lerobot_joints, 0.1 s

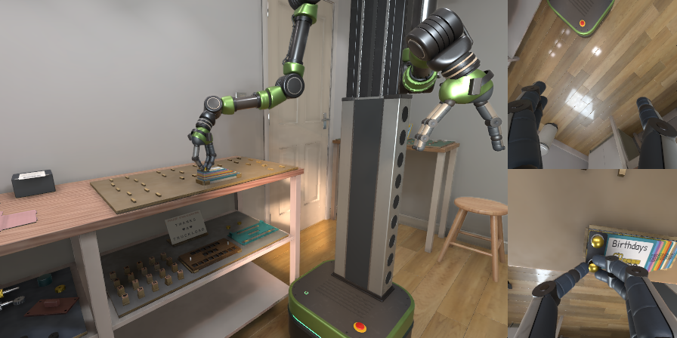R joints 22 6 77 28 -53 134, 527 -355 86, -2 1 -100, -97 -23 1, 5, tips 0 -13 146, 12 9 146, -12 10 145. L joints 22 -12 116 -42 -110 -89, 321 391 213, 0 0 -100, -58 82 0, 126, tips 0 75 145, 12 -74 147, -12 -74 147. Torso joints 839. Base. Camera 1018 530 295, -63 -75 -22, -76 65 -3
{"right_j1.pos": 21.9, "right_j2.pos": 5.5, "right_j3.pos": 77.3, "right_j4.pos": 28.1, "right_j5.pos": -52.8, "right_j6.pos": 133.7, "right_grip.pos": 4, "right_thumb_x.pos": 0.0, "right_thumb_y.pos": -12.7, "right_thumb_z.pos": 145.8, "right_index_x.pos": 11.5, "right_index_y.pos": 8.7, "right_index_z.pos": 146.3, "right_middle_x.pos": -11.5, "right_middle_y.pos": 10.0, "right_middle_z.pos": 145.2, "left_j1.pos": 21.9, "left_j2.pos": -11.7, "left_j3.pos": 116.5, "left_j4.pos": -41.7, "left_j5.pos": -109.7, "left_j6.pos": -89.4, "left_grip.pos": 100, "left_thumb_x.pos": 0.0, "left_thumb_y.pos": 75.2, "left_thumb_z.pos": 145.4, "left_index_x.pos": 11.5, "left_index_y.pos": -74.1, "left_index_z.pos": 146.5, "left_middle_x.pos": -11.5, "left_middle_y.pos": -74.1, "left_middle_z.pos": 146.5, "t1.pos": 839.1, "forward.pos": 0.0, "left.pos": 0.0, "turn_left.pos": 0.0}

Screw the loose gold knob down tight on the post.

{"right_j1.pos": 18.7, "right_j2.pos": 3.4, "right_j3.pos": 79.7, "right_j4.pos": 11.4, "right_j5.pos": -44.3, "right_j6.pos": 162.2, "right_grip.pos": 0, "right_thumb_x.pos": 0.0, "right_thumb_y.pos": -3.5, "right_thumb_z.pos": 142.3, "right_index_x.pos": 11.5, "right_index_y.pos": 4.0, "right_index_z.pos": 144.4, "right_middle_x.pos": -11.5, "right_middle_y.pos": 6.4, "right_middle_z.pos": 144.3, "left_j1.pos": 22.0, "left_j2.pos": -11.7, "left_j3.pos": 116.5, "left_j4.pos": -41.7, "left_j5.pos": -109.7, "left_j6.pos": -89.4, "left_grip.pos": 100, "left_thumb_x.pos": 0.0, "left_thumb_y.pos": 75.2, "left_thumb_z.pos": 145.4, "left_index_x.pos": 11.5, "left_index_y.pos": -74.1, "left_index_z.pos": 146.5, "left_middle_x.pos": -11.5, "left_middle_y.pos": -74.1, "left_middle_z.pos": 146.5, "t1.pos": 839.1, "forward.pos": 0.0, "left.pos": 0.1, "turn_left.pos": 0.0}
